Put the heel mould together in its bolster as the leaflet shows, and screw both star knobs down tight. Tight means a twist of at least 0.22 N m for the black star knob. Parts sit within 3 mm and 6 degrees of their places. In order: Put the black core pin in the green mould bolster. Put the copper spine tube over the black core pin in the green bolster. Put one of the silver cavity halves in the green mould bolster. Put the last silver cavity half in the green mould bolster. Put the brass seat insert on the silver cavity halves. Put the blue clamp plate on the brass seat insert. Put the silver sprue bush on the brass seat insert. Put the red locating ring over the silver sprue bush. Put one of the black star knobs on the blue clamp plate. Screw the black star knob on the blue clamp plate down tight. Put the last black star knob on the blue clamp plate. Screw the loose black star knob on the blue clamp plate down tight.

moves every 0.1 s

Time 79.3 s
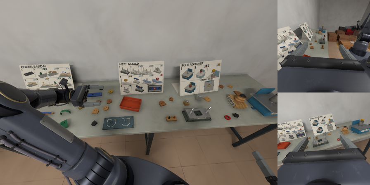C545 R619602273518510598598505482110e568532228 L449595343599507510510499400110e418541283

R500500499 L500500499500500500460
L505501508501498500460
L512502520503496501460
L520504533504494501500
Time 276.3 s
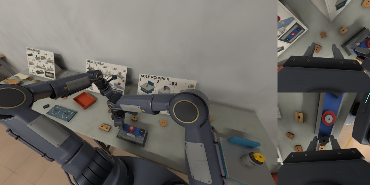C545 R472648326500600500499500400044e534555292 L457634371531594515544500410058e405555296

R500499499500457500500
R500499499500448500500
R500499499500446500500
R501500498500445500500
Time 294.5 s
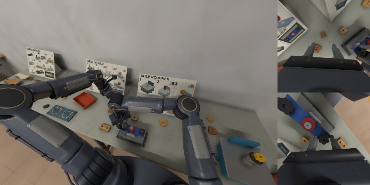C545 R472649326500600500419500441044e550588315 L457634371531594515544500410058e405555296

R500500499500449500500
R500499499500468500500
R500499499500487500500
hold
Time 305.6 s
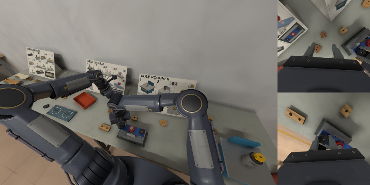C545 R472649326500600500598500521033e544567304 L457634371531594515544500410058e405555296

R502499498500555500500
R502499498500556500500
R502499498500556500500
R501499498500555500500
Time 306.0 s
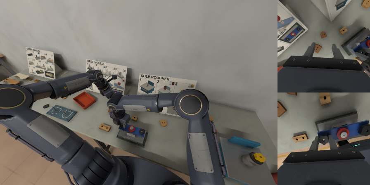C545 R472649326500600500588500453033e541562300 L457634371531594515544500410058e405555295

R501499499500555500500
R501499499500556500500
R501499499500552500500
R501499499500532500500
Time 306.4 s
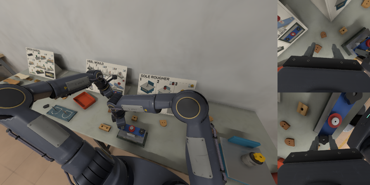C545 R472649326500600500519500402033e537558296 L457634371531594515544500410058e405555296

hold
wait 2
R501499499500502500514
R501499499500502500511
hold
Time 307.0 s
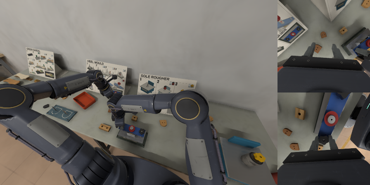C545 R472649326500600500509500400033e536558295 L457634371531594515544500410058e405555296

hold
hold
hold
hold
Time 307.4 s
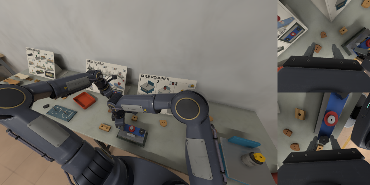C545 R472649326500600500508500400044e536558295 L457634371531594515544500410058e405555296

hold
hold
R500485499
R502472497501500501500
R509466490505500504500
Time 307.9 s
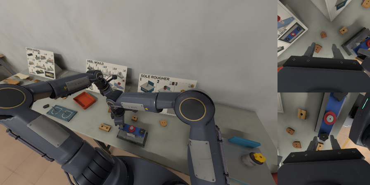C545 R473642325499600501507501400044e538555293 L457634371531594515544500410058e405555295

R517468481508500507500
R523472474511500510500
R527477470513500512500
R524484473511499510500
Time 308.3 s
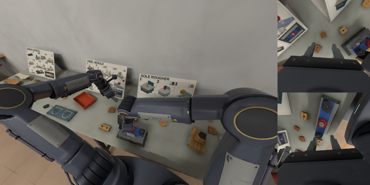C545 R482631315484597518506519402044e554542278 L457634371531594515544500410058e405555296

R518488479508500507500
R509494489504500504500
hold
hold
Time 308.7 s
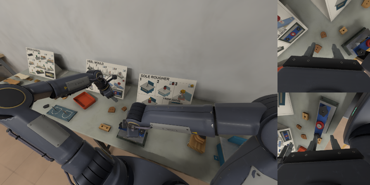C545 R485629311479595523505525403044e561537268 L457634371531594515544500410058e404555296

hold
hold
hold
hold
